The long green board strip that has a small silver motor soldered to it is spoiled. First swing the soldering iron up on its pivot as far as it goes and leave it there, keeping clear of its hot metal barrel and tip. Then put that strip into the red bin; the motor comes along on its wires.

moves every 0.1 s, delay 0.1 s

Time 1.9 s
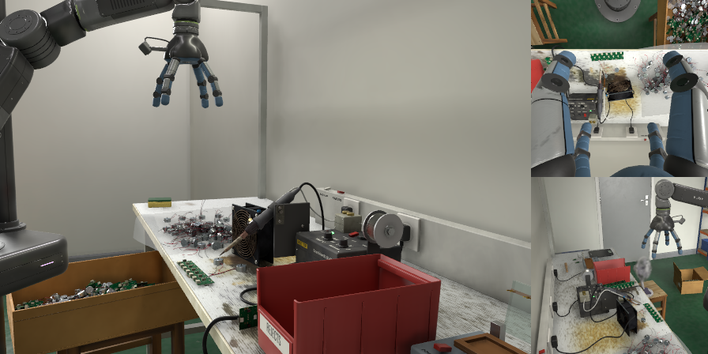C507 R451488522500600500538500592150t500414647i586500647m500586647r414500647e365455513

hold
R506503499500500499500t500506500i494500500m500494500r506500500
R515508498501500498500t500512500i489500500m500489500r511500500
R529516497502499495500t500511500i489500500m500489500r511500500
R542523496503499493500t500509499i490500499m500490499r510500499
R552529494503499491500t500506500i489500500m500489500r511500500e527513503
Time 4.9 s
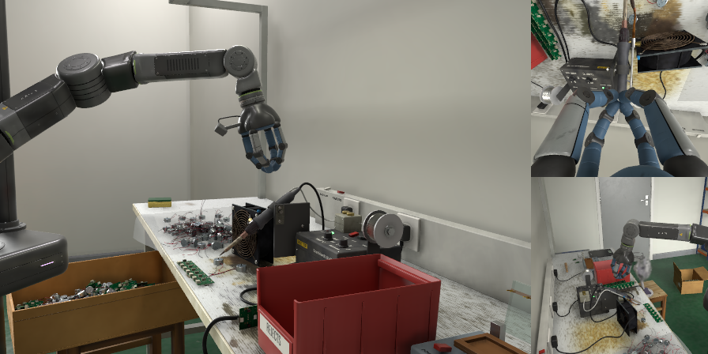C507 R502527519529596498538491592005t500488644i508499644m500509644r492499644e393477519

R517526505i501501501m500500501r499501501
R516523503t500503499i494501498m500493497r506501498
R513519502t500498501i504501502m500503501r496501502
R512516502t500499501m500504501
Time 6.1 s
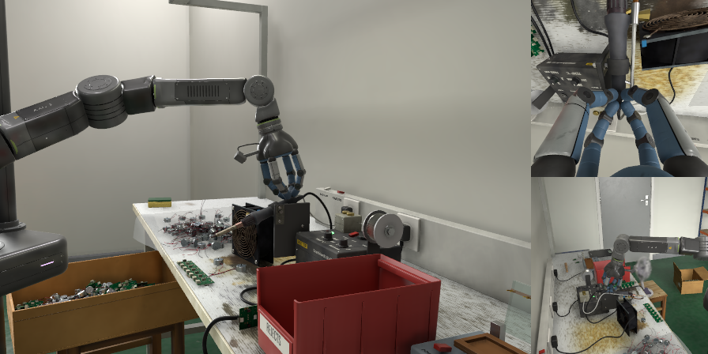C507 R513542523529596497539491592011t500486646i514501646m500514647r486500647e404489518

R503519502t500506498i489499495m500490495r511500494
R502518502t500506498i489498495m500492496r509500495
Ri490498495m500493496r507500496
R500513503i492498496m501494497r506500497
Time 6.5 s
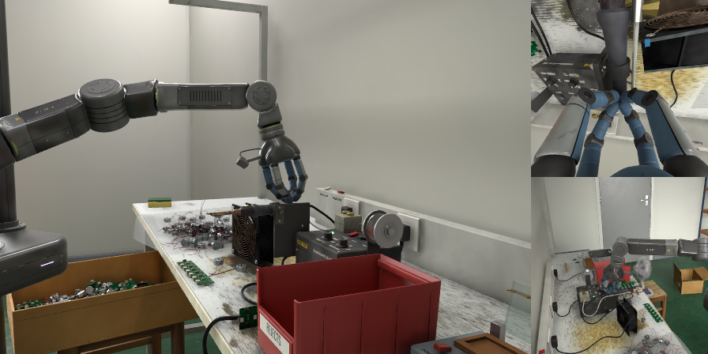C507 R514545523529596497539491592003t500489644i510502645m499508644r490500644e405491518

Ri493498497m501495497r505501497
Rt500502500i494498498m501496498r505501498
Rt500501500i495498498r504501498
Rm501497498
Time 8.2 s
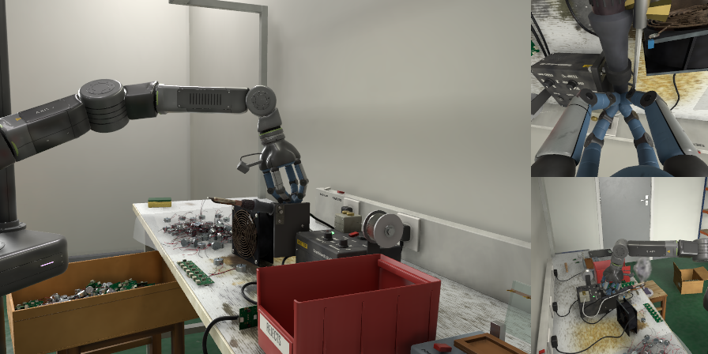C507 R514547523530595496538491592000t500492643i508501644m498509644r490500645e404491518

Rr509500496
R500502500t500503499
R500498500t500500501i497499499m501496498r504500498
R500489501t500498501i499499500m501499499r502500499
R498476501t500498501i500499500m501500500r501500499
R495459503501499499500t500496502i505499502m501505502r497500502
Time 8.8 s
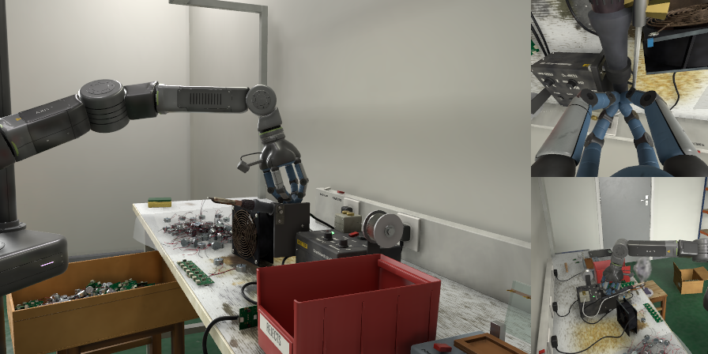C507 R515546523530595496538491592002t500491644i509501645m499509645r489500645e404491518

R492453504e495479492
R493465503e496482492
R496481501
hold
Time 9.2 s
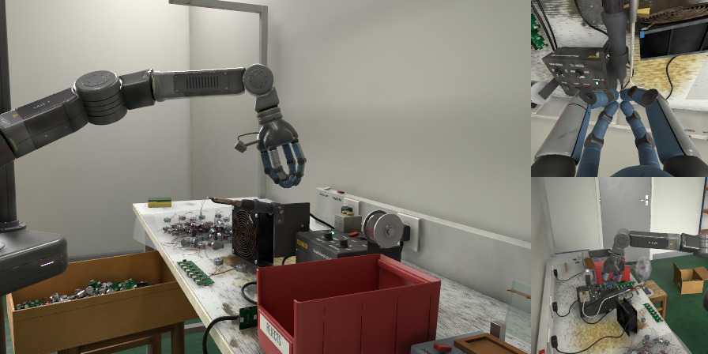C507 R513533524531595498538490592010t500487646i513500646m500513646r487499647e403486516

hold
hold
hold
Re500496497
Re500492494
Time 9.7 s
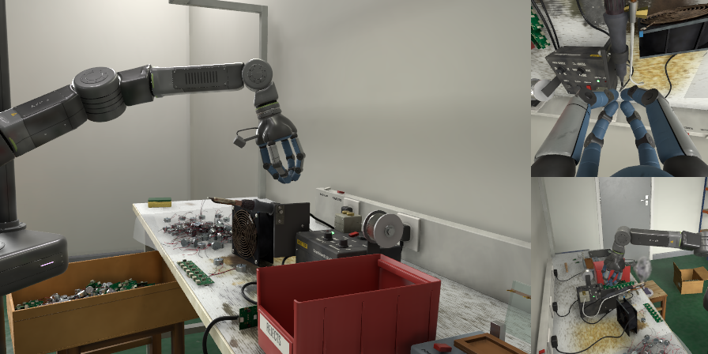C507 R512532524531595498538490592010t500487646i514500647m500513646r487499647e403485515

Re500489491
Re500488489
Re500488489
Re501489488
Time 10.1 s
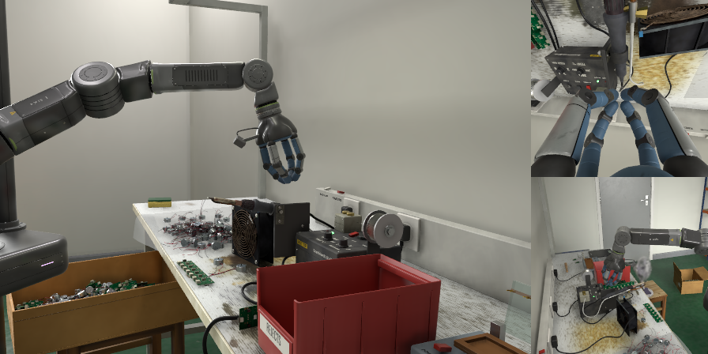C507 R512532524531595498538490592010t500487646i514500647m500513646r487499647e403482513

R499500500t500498500i502500500m500502500r498501500e500489489
R490500502500500501500t500492500i508500500m500508500r492501500e493486495
R479500506500499502500t500487500i513500500m500513500r487500500e483481502
R462501512500499504500t500483500i517500500m500517500r483500500e470474509
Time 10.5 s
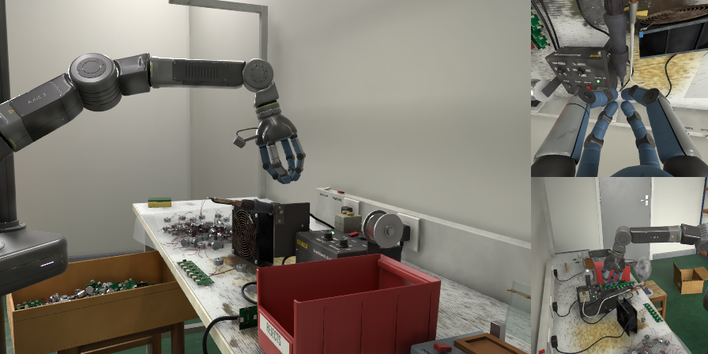C507 R512532524531595498538490592015t500485646i515500647m500515646r485500647e402478510

R448501516500498506500t500482500i519500500m500519500r481500500e460469511
R438502518500498508500t500482500i519500500m500519500r480500500e455467510
R434502518500498508500t500486500i516500500m500516500r484500500e453468506
R433502518500498508500t500491500e454470503
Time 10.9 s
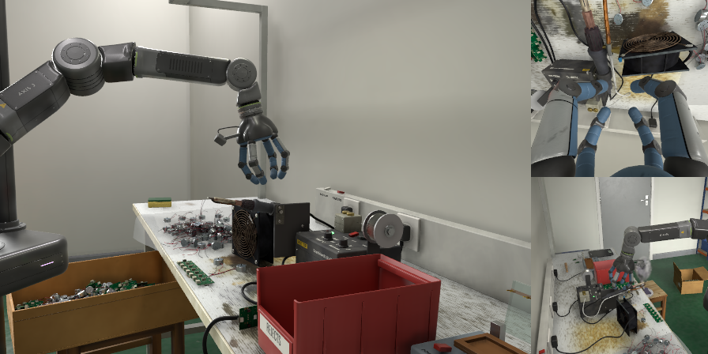C507 R497532528526597498536492593056t500463647i535500647m500535646r465500647e391469512

R432502518500498508500e456472499
R433505517500498509500e459475495
R434509515500498509500e462478492
R439521509500498509500e469482491
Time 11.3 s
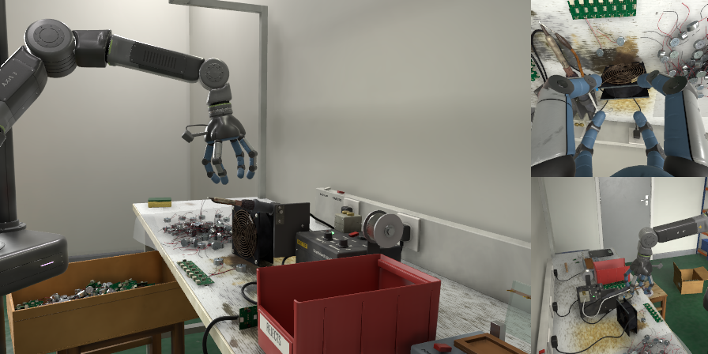C507 R475533534518598499535495594074t500455647i545500647m500545646r455500647e376459512

R445533502500498509500e479484486
R456547493500498508500e489491490
R466555486500498508500e497499500
R476556483500499506500e500508513
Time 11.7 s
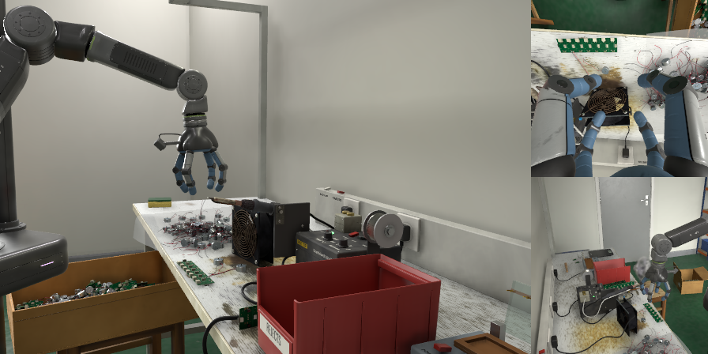C507 R456542535508600499533498594075t500455647i546500647m500545646r455500647e368453508

R483553482501499505500e501514521
R488543484501499504500e501516523
R492534487e502515521
R495521492500500502500e501511515
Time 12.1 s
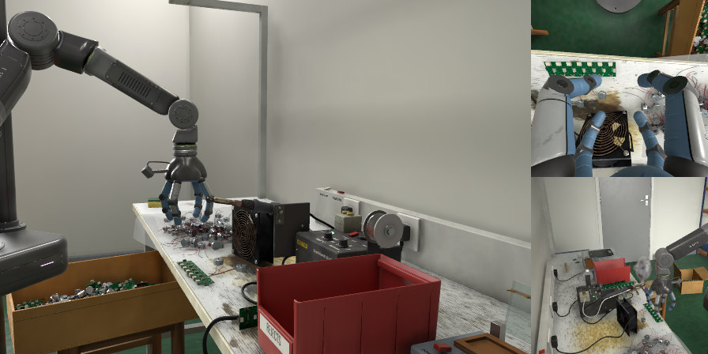C507 R449560529502600500532500595075t500455647i546500647m500545646r455500647e367456514

hold
hold
hold
hold
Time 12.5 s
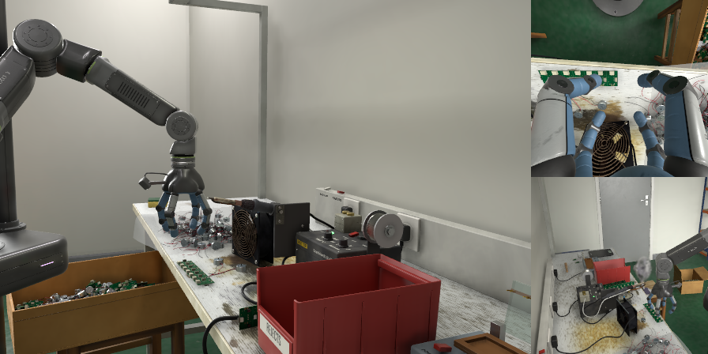C507 R448565527500600500532500595075t500454647i546500647m500545646r455500647e368459517

R502506495e502505505
R504513489e504510511
R507523482e508518518
R509529477e513520517
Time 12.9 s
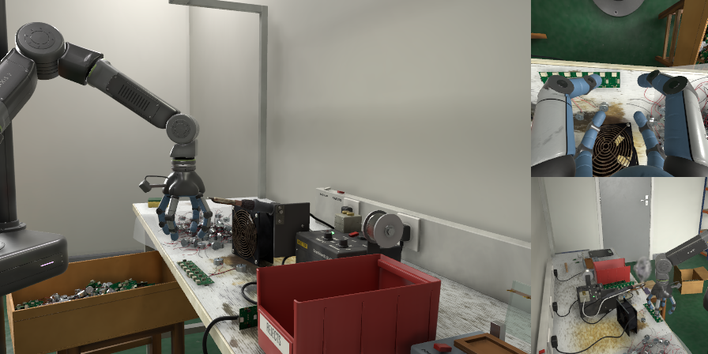C507 R448568525500600500532500595075t500454647i546500647m500545646r455500647e368460519

R510530477e516518512
R509528479e517514506
R506525486e515511503
R503522492e511509503
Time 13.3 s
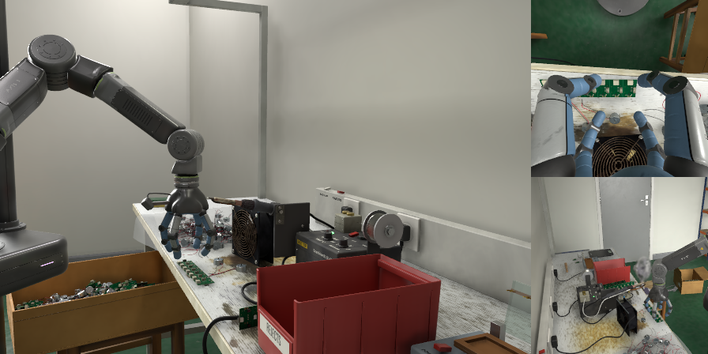C507 R452577518500600500532500595075t500454647i546500647m500545646r455500647e373466523

R501520497e508508503
R500517498
R500512499
hold
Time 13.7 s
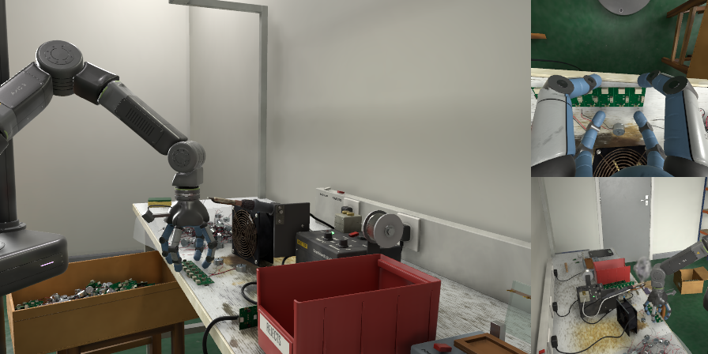C507 R452583517500600500532500595075t500454647i546500647m500545646r455500647e376469524

hold
Rt500503500i497500500m500498500r503500500
Rt500505500i495500500m500495500r505500500
Rt500505500
Rt500505500i500501500r505500500
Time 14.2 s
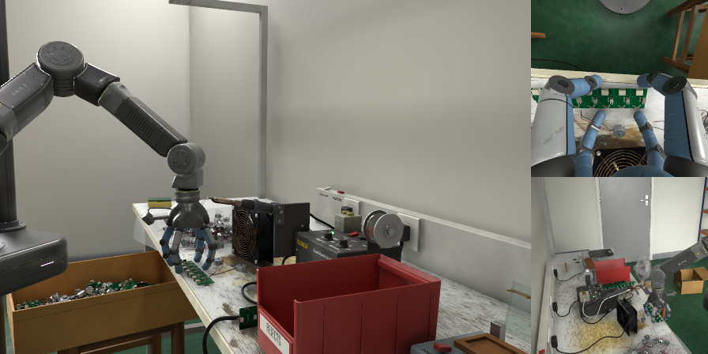C507 R452584517500600500532500595072t500457647i544500647m500544646r456500646e377470525

Rt500505500m500495500r505500500
Rt500505500r505500500
Rt500505500m500496500r505500500
Rt500505500m500496500r505500500
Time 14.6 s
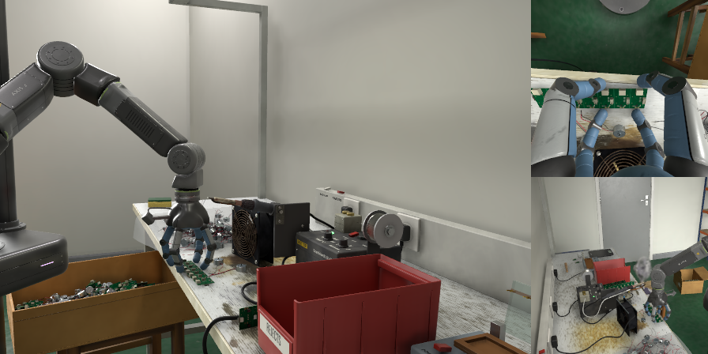C507 R452584517500600500532500595060t500463647i545500647m500539646r461500646e377470525

Rt500505500m500496500r505500500
Rt500505500m500496500r505500500
Rt500500499i500499500m500496500r499500500
Rt500503499i496499499m500498499r503500499
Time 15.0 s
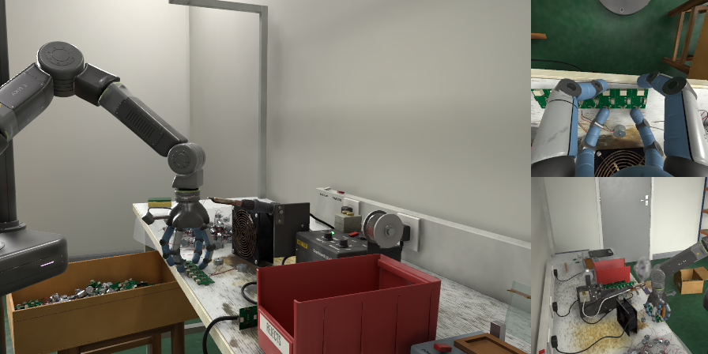C507 R452584517500600500532500595054t500466647i544501647m500536646r465500647e377470525

Rt500507498i491499498m500493498r508499498
Rm501495498
Rt500507498i492501499m501495499
Rt500507498i492501499m500494499r508498498
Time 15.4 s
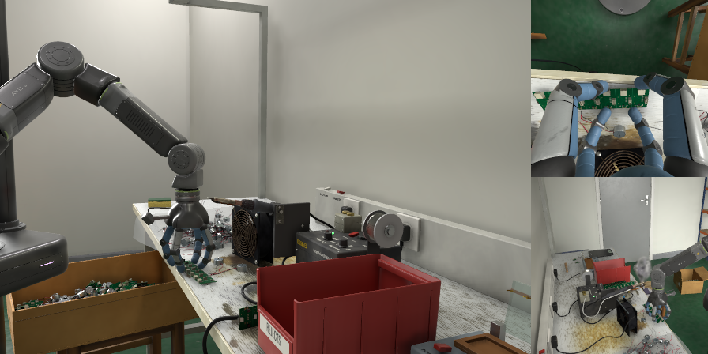C507 R452584517500600500532500595048t500467646i538499645m500532645r468502646e377470525

Rt500508498i494501499m500493499r509498498
Rt500509497i492501498m500491498r511498497
Rt500510497i491501498m500490497r512498496
Rt500510497m501489497r513497496
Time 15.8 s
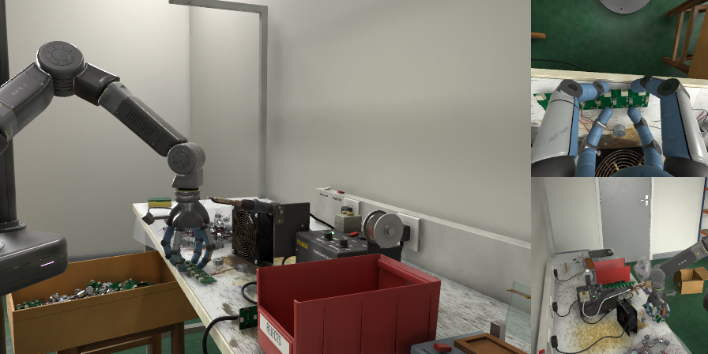C507 R452584517500600500532500595045t500469646i533499645m499530645r469503646e377470525

hold
Re502498497
Re505493490
Re508489484
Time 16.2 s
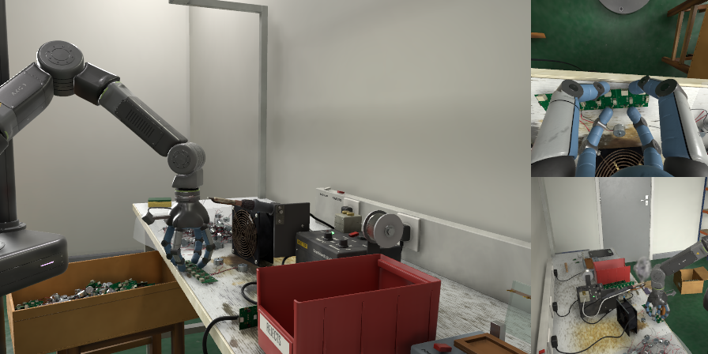C507 R452584517500600500532500595044t500469646i531498644m499529645r470504646e377470524

Re509487480
Re510487479
R499501500e508489482
R499499500e505492486
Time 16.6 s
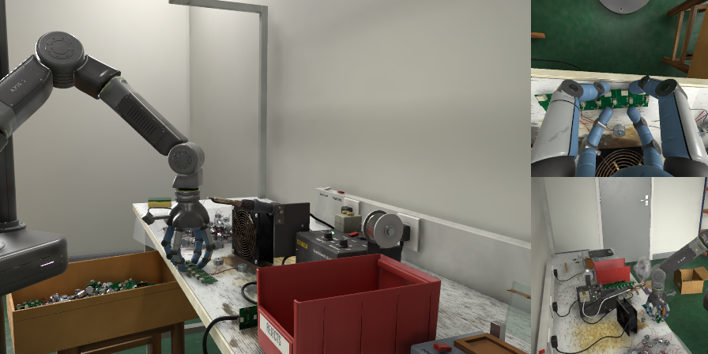C507 R452584517500600500532499595044t500469646i531498644m499529645r470504646e379465518

R499495501e501493491
R499491501
R499483501
R499477502
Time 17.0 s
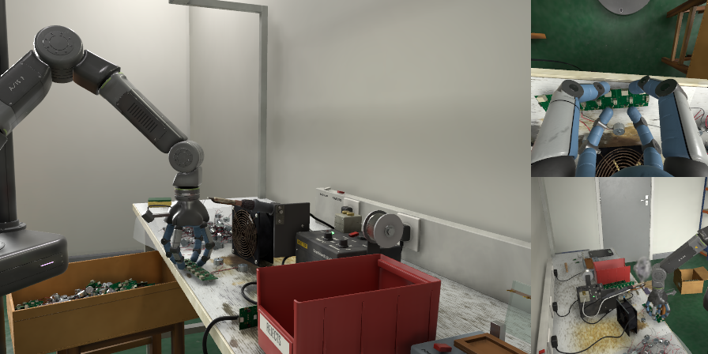C507 R452582517500600500532500595044t500470646i531498644m499530646r470504646e380463515

R496464503e482483490
R492451503e475477484
R487442499e469472476
R481441492
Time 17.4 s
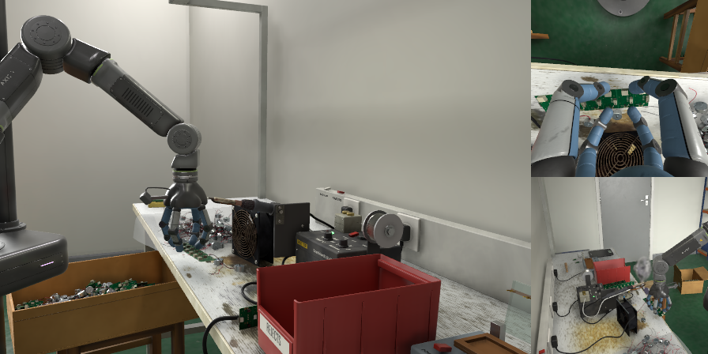C507 R450570518500600500532500595044t500470646i531498644m499530646r470504646e375458512

R476448480499499500500
R472457467e464474464
R478466455499498500500e470481471
R489473446499496501500e480488480
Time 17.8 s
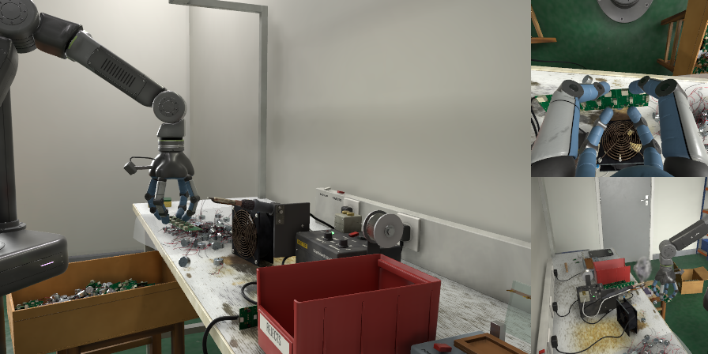C507 R443553511501600500531500595044t500470646i531498644m499530646r470504646e364448501

R502477442498494501500e493495491
R513480441497493501500e504500499
R521480443496491500500e512507512
R527478444495489500500e520513522
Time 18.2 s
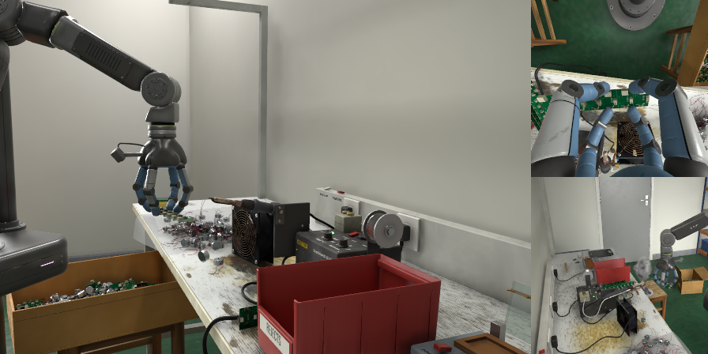C507 R444545492500600498525502597044t500470646i531498644m499530646r470504646e359445496

R532475448494486500500e527519530
R536473452493483500500e533524531
R540472456493481500500e538527529
R542471459493480500500e542530524
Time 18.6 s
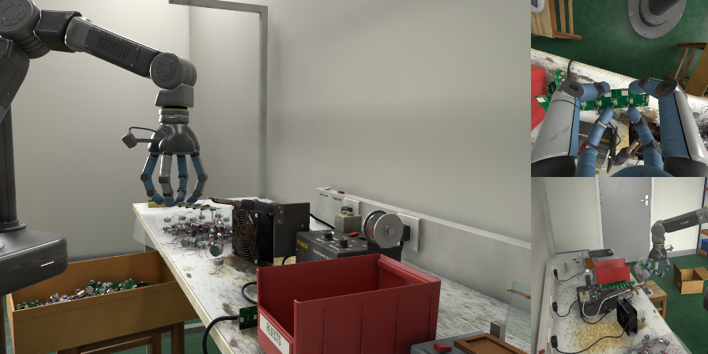C507 R454537475501600492509508599044t500470646i531498644m499530646r470504646e367451504

R543471460492479500500e545532518
R543472461492478500500e546533512
R543475460492478499500e545531503
R543479459492477499500
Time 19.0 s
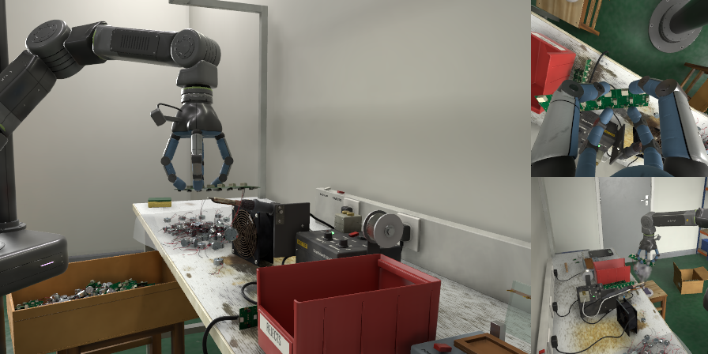C507 R469528462504599484486516598044t500470646i531498644m499530646r470504646e382461510

R543483458492477499500
R542486457492477500500
R541490457492478500500
R540493456491478500500
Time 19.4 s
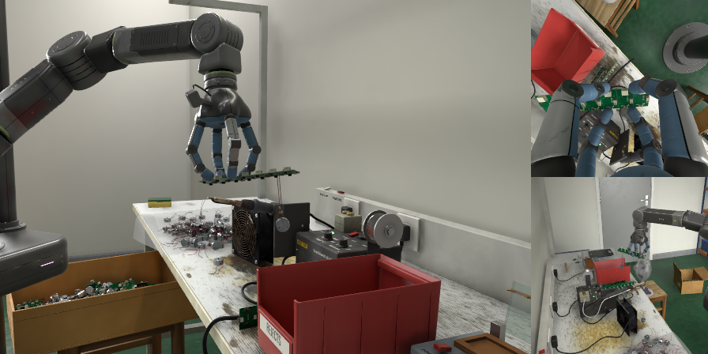C507 R483522448509597477461525589044t500470646i531498644m499530646r470504646e395467506

R540497456492478499500e527510468
R539499455492477499500e527513468
R539500455492477499500e528518468
R539501455492478499500
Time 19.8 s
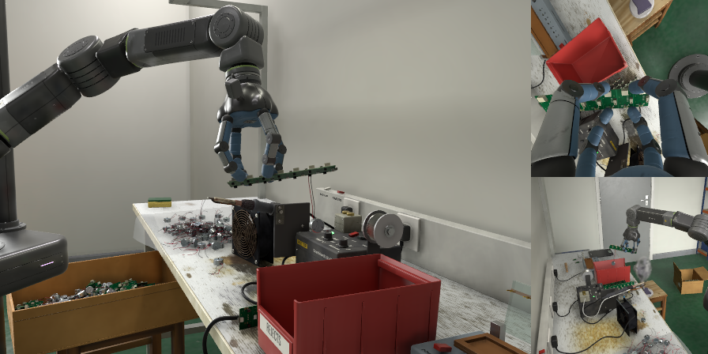C507 R496521434515595472441532574044t500470646i531498644m500530646r470504646e405471496

R539502455492478499500
R538502454492478499500
R536502457492479499500
R532501461493481499500
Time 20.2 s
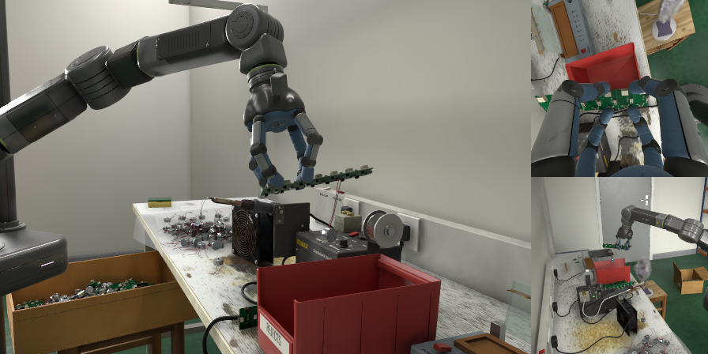C507 R509521419523592468424538554044t500470646i531498644m500530646r470504646e414478484

R527501468494484499500
R521501475496487499500
R514501484497492499500
hold
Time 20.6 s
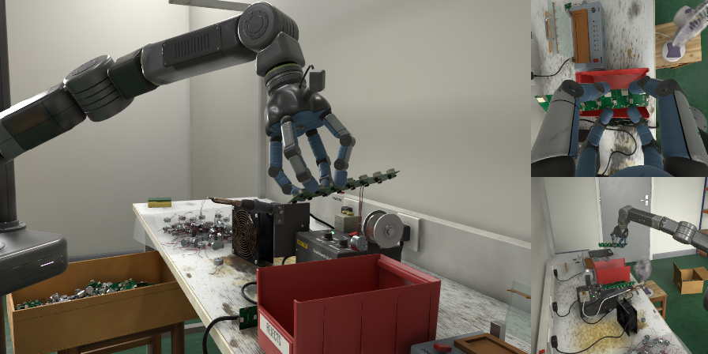C507 R518522409530590467417541537044t500470646i531498644m500530646r470504646e419485470

hold
hold
hold
hold
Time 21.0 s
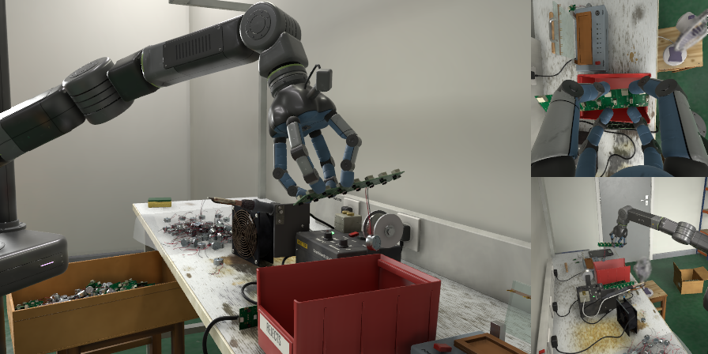C507 R520522408531589467416542535044t500470646i531498644m500530646r470504646e420486468

hold
hold
hold
hold
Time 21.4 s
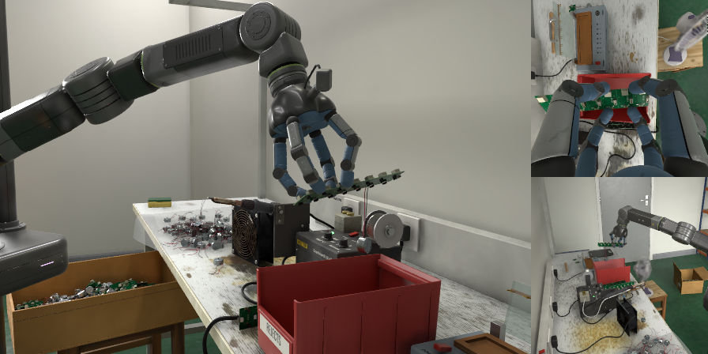C507 R520522408531589467416542535044t500470646i531498644m500530646r470504646e420486468

hold
hold
hold
hold
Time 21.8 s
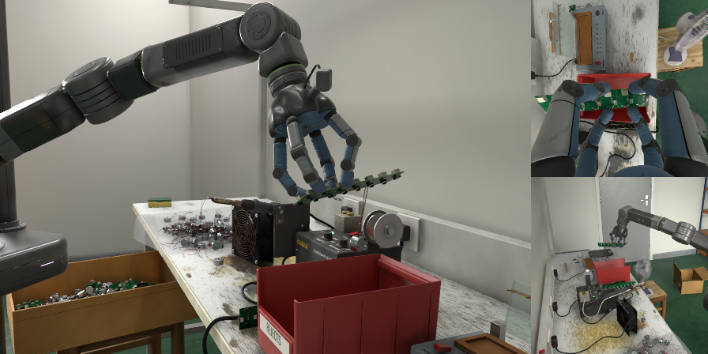C507 R520522408531589467416542535044t500470646i531498644m500530646r470504646e420486468

hold
hold
hold
hold
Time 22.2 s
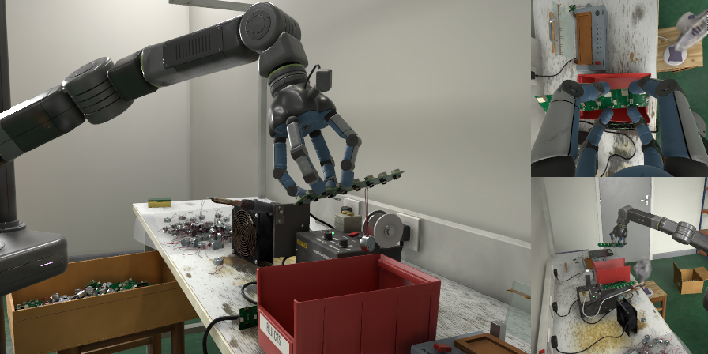C507 R520522408531589467416542535044t500470646i531498644m500530646r470504646e420486468

hold
hold
hold
hold
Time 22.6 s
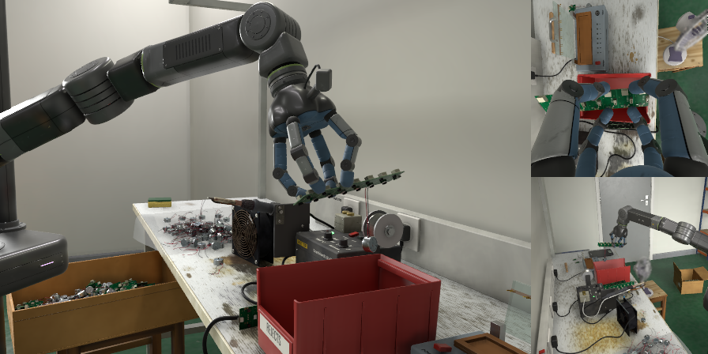C507 R520522408531589467416542535044t500470646i531498644m500530646r470504646e420486468

hold
hold
hold
hold
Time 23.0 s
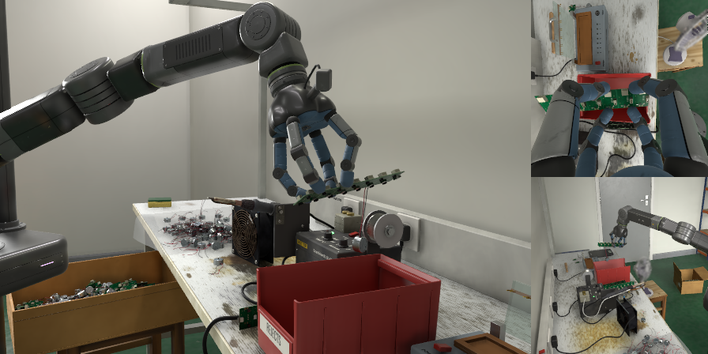C507 R520522408531589467416542535044t500470646i531498644m500530646r470504646e420486468

hold
hold
hold
hold
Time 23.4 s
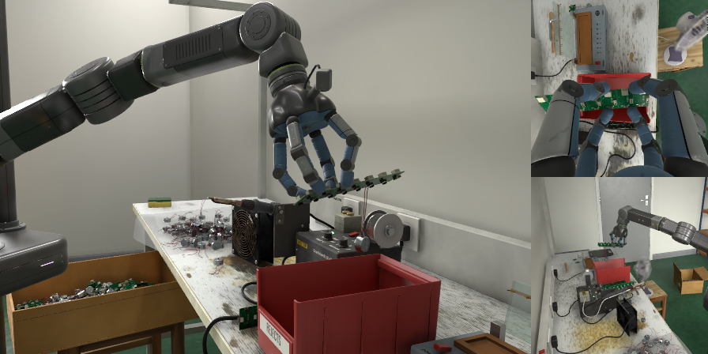C507 R520522408531589467416542535044t500470646i531498644m500530646r470504646e420486468

hold
hold
hold
hold
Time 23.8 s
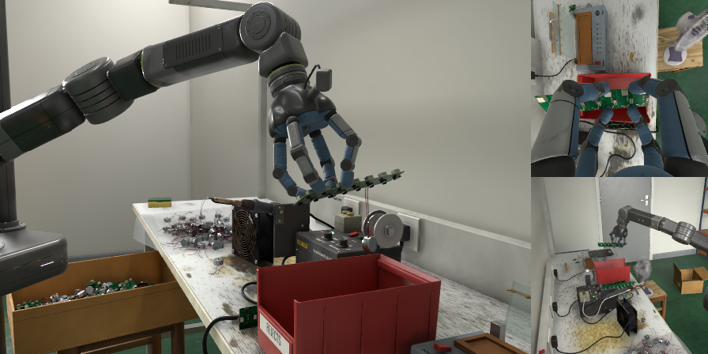C507 R520522408531589467416542535044t500470646i531498644m500530646r470504646e420486468

hold
hold
hold
hold
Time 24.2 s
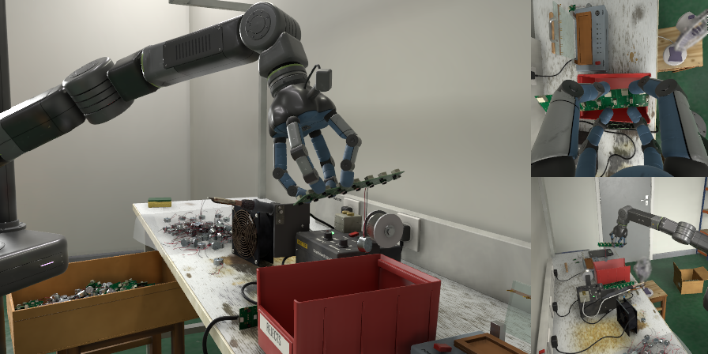C507 R520522408531589467416542535044t500470646i531498644m500530646r470504646e420486468

hold
hold
hold
hold
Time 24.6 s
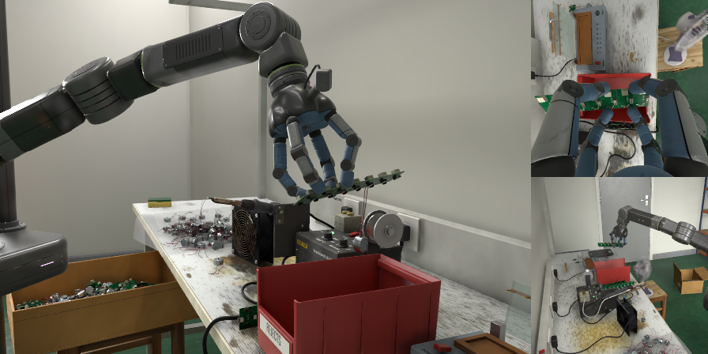C507 R520522408531589467416542535044t500470646i531498644m500530646r470504646e420486468

hold
hold
hold
hold
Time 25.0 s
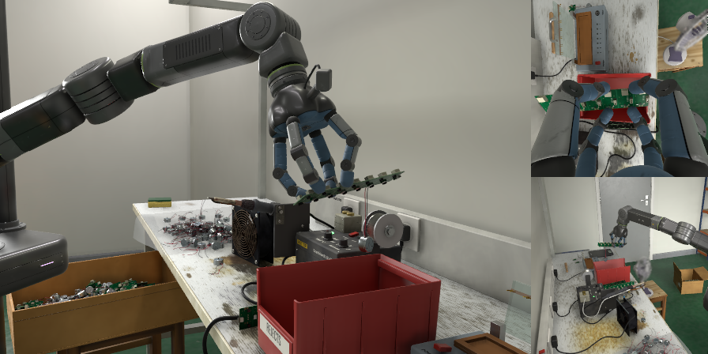C507 R520522408531589467416542535044t500470646i531498644m500530646r470504646e420486468

hold
hold
hold
hold
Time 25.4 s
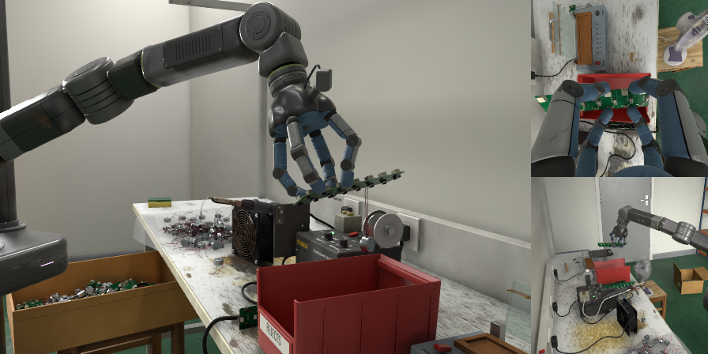C507 R520522408531589467416542535044t500470646i531498644m500530646r470504646e420486468

hold
hold
hold
hold
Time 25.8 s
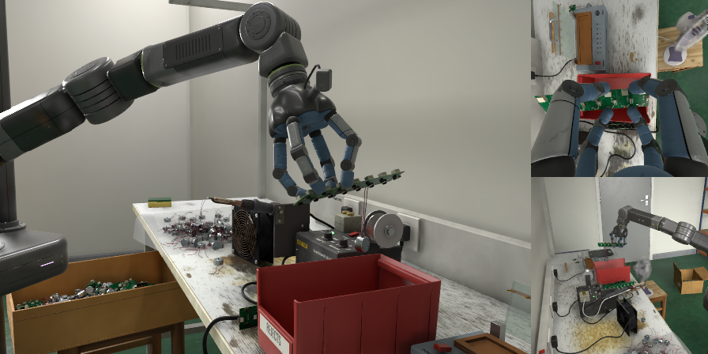C507 R520522408531589467416542535044t500470646i531498644m500530646r470504646e420486468

hold
hold
hold
hold
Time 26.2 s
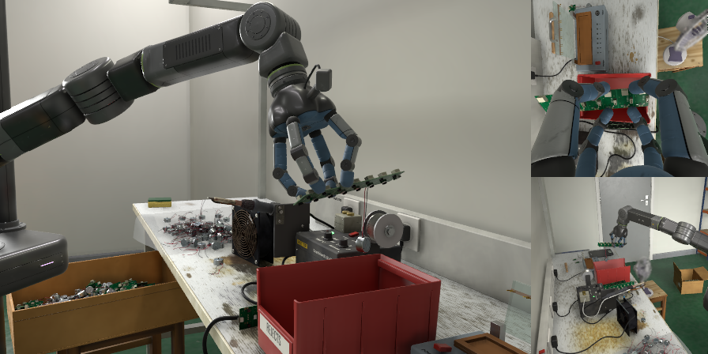C507 R520522408531589467416542535044t500470646i531498644m500530646r470504646e420486468

hold
hold
hold
hold
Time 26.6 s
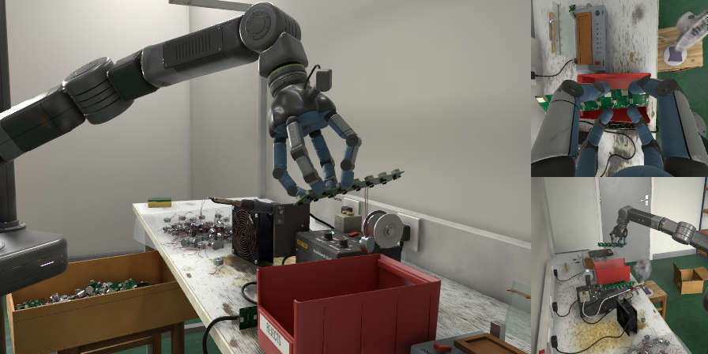C507 R520522408531589467416542535044t500470646i531498644m500530646r470504646e420486468

hold
hold
hold
hold
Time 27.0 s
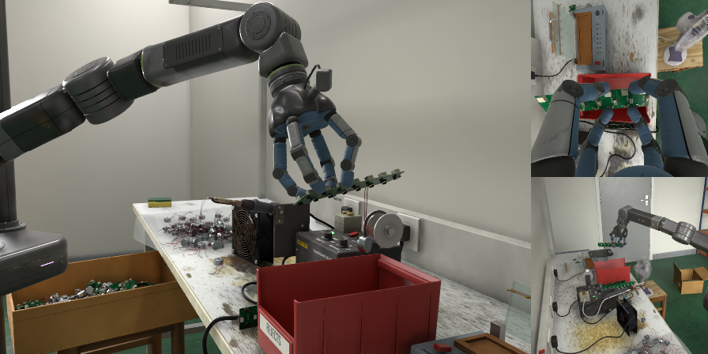C507 R520522408531589467416542535044t500470646i531498644m500530646r470504646e420486468

hold
hold
hold
hold
